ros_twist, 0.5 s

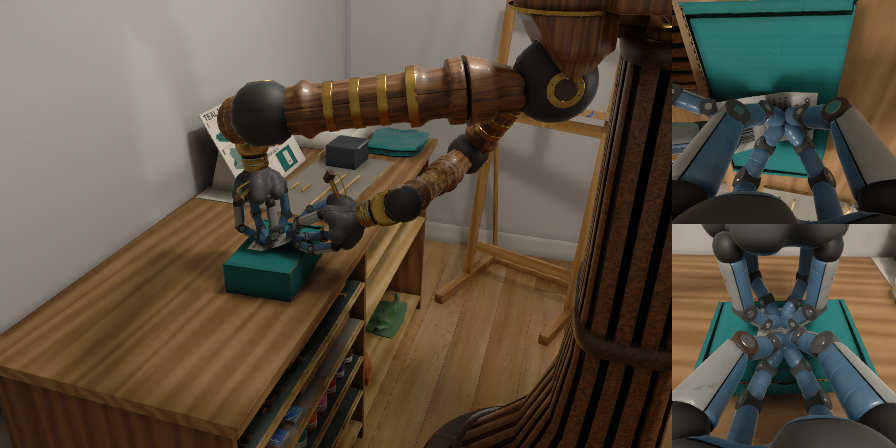R 626 14 109, 91 3 -41, -26 -72 -64, 0, tips 0 -9 179, 10 0 179, 0 10 178, -10 0 177. L 694 22 91, -11 -1 -99, 66 75 -7, 6, tips 0 15 175, 12 1 173, 0 -11 173, -12 1 174. Base. Camera 46 1281 803, 32 -84 -43, -94 -35 0

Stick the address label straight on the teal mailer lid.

right_twist: {linear: {x: 0.000, y: 0.000, z: 0.000}, angular: {x: 0.00, y: 0.00, z: 0.00}}
right_gripper: {position: 0.000}
right_thumb: {thumb_x: 0.000, thumb_y: 0.000, thumb_z: 0.000}
right_index: {index_x: 0.000, index_y: 0.000, index_z: 0.000}
right_middle: {middle_x: 0.000, middle_y: 0.002, middle_z: 0.002}
right_ring: {ring_x: 0.000, ring_y: 0.000, ring_z: 0.002}
left_twist: {linear: {x: -0.001, y: -0.002, z: -0.001}, angular: {x: 0.00, y: 0.00, z: 0.00}}
left_gripper: {position: 0.034}
left_thumb: {thumb_x: 0.000, thumb_y: 0.007, thumb_z: 0.004}
left_index: {index_x: 0.009, index_y: 0.000, index_z: 0.006}
left_middle: {middle_x: -0.001, middle_y: -0.014, middle_z: 0.007}
left_ring: {ring_x: -0.003, ring_y: 0.000, ring_z: 0.003}
cmd_vel: {linear: {x: 0.000, y: 0.000}, angular: {z: 0.000}}
